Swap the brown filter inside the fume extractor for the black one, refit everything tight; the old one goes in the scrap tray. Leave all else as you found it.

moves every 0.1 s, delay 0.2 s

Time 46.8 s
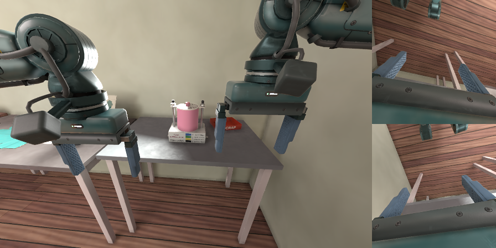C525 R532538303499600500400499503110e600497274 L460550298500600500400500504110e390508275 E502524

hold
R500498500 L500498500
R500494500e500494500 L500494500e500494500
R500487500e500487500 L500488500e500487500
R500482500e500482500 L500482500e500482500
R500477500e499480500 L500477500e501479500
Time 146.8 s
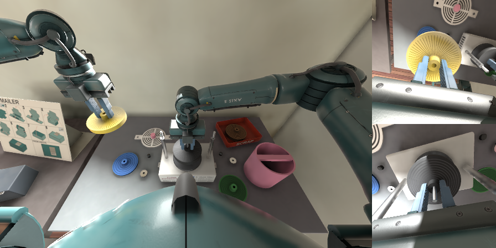C546 R502605319500600500600500499024e575536312 L437568323500600500600500499024e380518275 E500546

R500511500e498505501
R500505500
R500501500
hold
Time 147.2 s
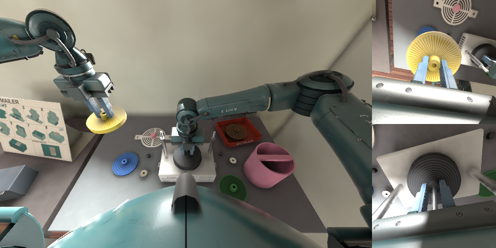C546 R502613319500600500600500499024e574539312 L437568323500600500600500499024e380518275 E500546

hold
R500501500500500500521
R500500500
hold
hold
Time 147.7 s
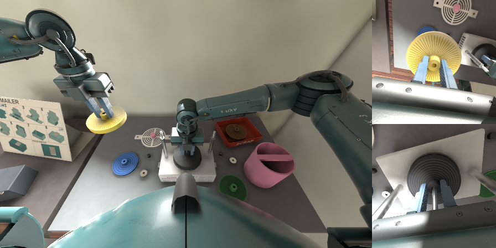C546 R502613319500600500600500499031e574539312 L437568323500600500600500499024e380518275 E500546

hold
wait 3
R500495500
R500487500
R500477500
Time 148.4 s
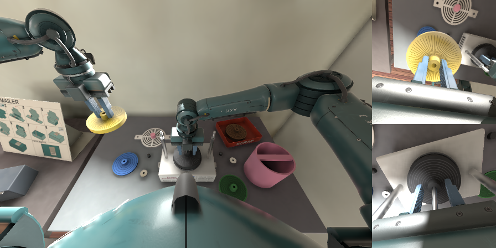C546 R502613319500600500600500500045e574539312 L437568323500600500600500499024e380518275 E500546

R500468500
R500462500
R500461500
R503459498 L505500500
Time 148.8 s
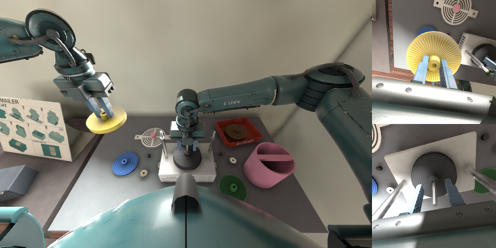C546 R502603319500600500600500499045e575534311 L437568323500600500600500499024e380518275 E500546

R509456495 L513500499
R518457491 L526499497
R527464486 L538499496e520487520
R533479482 L547500496
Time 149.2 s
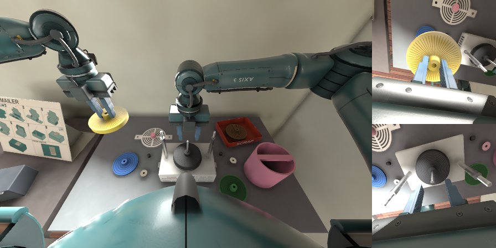C546 R504585318500600500600500499045e579525310 L440568323500600500600500500024e382518277 E500546

R535500481 L550501495
R534519481 L550501495
R531533483e531514486 L549500496
R529539484 L550501495
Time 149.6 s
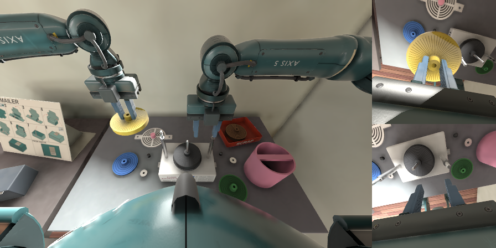C546 R517575311500600501600500499045e592521303 L459568321499600500600501499024e392512287 E500546

R529540484 L551501495
R528540484 L549500495e543490518
R528540484 L550500495
R528539485 L544503496
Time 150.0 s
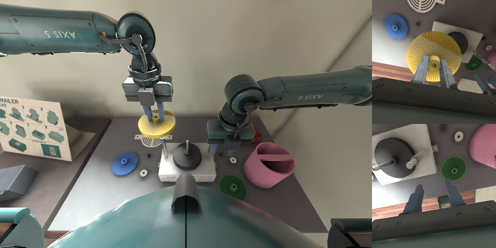C546 R530591303500600500600500499045e605529297 L481568320500600500600500500024e409509298 E500546

R528540486 L534509497
R525541487 L522519498
R519543488e512518485 L509531499
R512538491 L501533500
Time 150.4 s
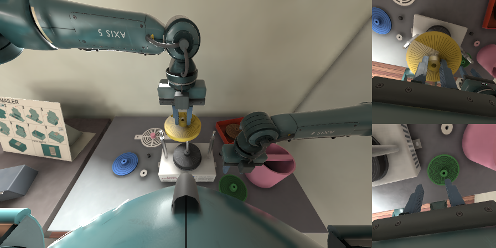C546 R543609297500600500600500499045e616539288 L500570318500600500600500499024e427507304 E500546

R506528496 L499526500
R502516499 L499515500
R500506500
hold
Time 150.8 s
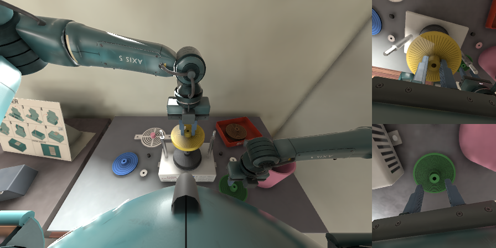C546 R549625293500600500600500500045e619546283 L502583318500600500600500499024e430512307 E500546

R500500500
hold
R500504500 L500502501
R500511500 L500505501
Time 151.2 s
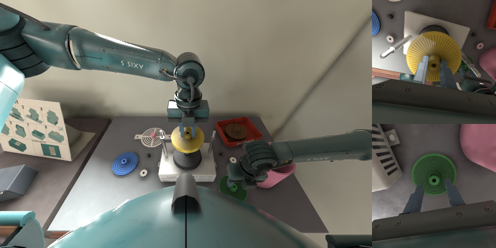C546 R549627293500600500600500500045e619546284 L502584318500600500600500499024e430513307 E500546

R499515500 L500508501
R499515500 L500508500
R500513499 L500507500
R500511499 L500507500
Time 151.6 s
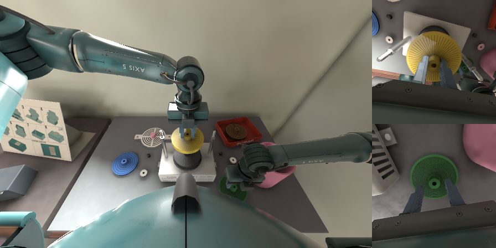C546 R549632293500600500600500500045e618549284 L502587318500600500600500499024e430514308 E500546

R500508500 L500505500
hold
hold
hold
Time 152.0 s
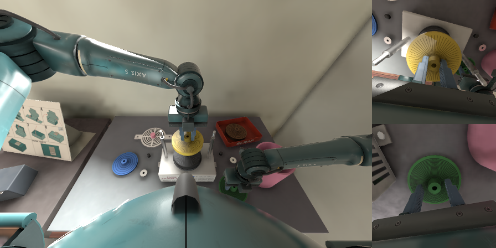C546 R549636293500600500600500500045e617551285 L502589318500600500600500499024e430516308 E500546

R500500500500500500460 L500508500
R500500500500500500460 L500517500
R500500500500500500460 L500525500
R500500499500500500467 L500527500
L500524500e506508503
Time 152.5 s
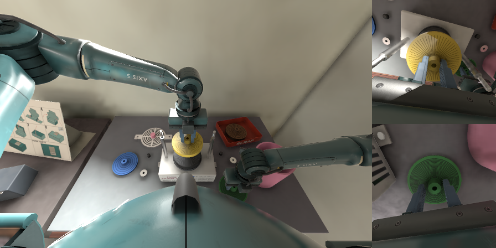C546 R549636293500600500600500500033e617551285 L502593318500600500600500499024e431518309 E500546

R500500500 L500519500e506507503
L500514501
L500511500
L500506500
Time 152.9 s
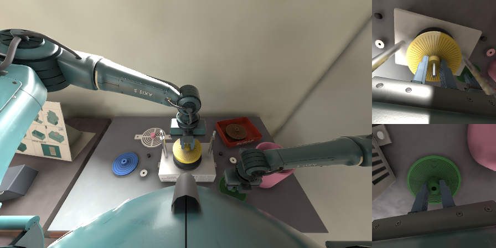C546 R549637293500600500600500500024e617552285 L502604318500600500600500499024e432523311 E500546

hold
hold
R500491500 L500501500500500500521
R500480500 L500500500
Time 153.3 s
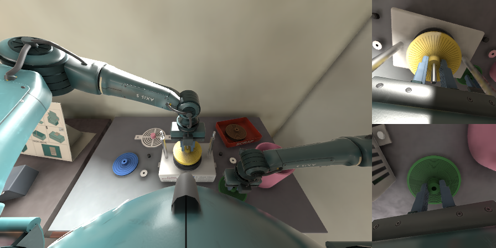C546 R549637293500600500600500500024e617552285 L502607318500600500600500499024e433524311 E500546

R501466501
R500456502e507476496 L500497500
R496452507e503473501 L500488499
R492451512e497476506 L500478500
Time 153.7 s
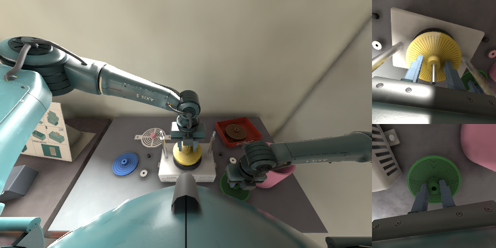C546 R549628293500600500600500499024e619548283 L502607318500600500600500499045e433524311 E500546

R488452511e493476509 L500467500e498493498
R485454508e490476511 L499458500e494478493
R484453504e488476511 L494453499
R484453502e488476510 L487452499
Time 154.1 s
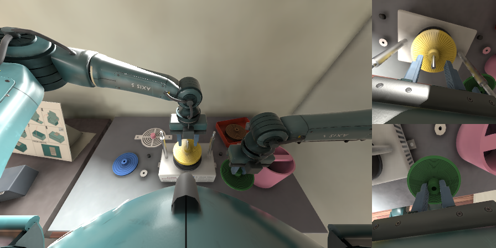C546 R545604297500600500600500500024e618537285 L502595318500600500600500499045e431521310 E500546

R483454505e486476510 L473459500
R481456509e483476511 L461470501
R476460514 L452483501
R469466517 L448495501
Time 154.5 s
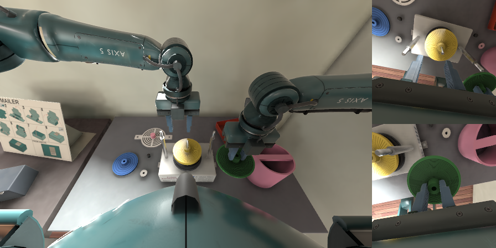C546 R537583299500600500600500500024e613525290 L493576318500600500600500499045e423510304 E500546

R462480521 L447505501
R458492524 L448511501
R456499525 L455523501
R457501524 L462535501
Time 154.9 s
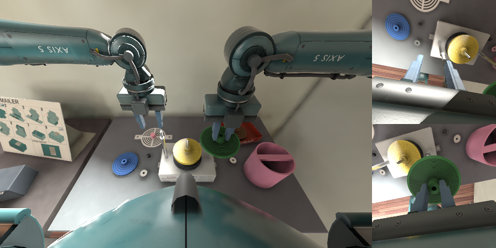C546 R523570307500600500600500500024e600517298 L471575318501600500600499499045e402511295 E500546

R462505521 L466542501e478520486
R469510517 L469544501
R482522511 L470544501
R494531504 L471544501
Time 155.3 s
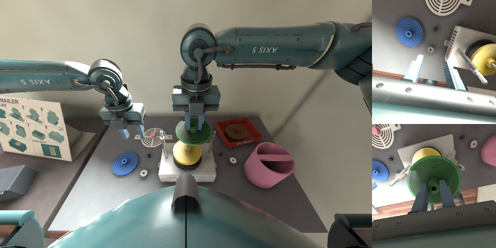C546 R505572317500600499600500499024e581517307 L454590318500600500600500499045e389520287 E500546

R500529501 L471545501
R501521500 L471544500
R500511500 L471543500e492516490
R500504500e500498500 L473541501e495512491
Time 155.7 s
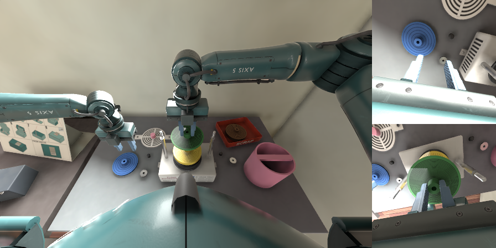C546 R502583319500600500600500500024e576522310 L441610318500600500600500499045e382530281 E500546

L479530501
L486520500
L493511500
hold
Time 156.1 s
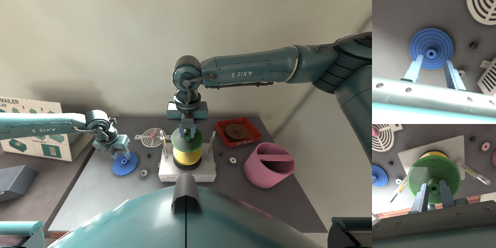C546 R502585319500600500600500499024e576523310 L430626318500600500600500499045e379536277 E500546

hold
hold
hold
R500504500 L500507500
R501507500 L500514500
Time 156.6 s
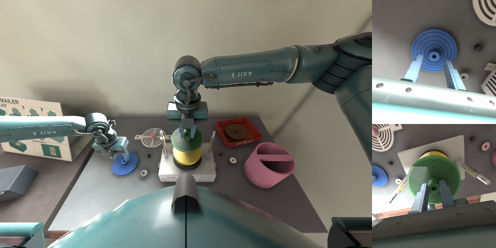C546 R502585319500600500600500500024e576523310 L429628318500600500600500499045e378537277 E500546

R501508500 L500516500
R500508500 L500515501
R500508500 L500513500
R500506500 L500510500
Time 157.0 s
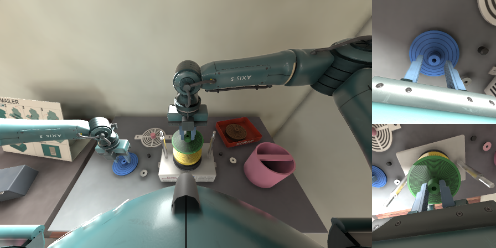C546 R502588319500600500600500499024e576524310 L429633318500600500600500499045e379539278 E500546

R500504500 L500505500
hold
hold
hold
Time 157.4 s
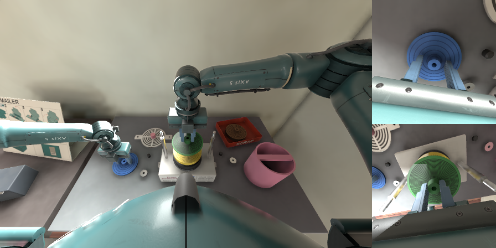C546 R502590319500600500600500500024e576525310 L429637319500600500600500499045e380541280 E500546

R500507500 L500500500500500500460
R500514500 L500500500500500500460
R500517500 L500500500500500500460
R500515500 L500500500500500500467
R500513500
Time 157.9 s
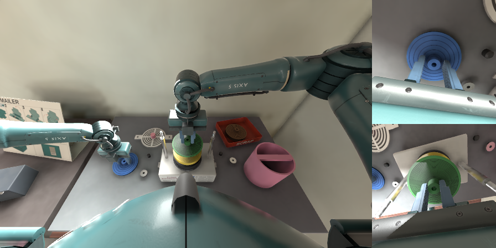C546 R502594319500600500600500499024e576527311 L429637318500600500600500499033e380541280 E500546

R500510500
R500506500
hold
hold
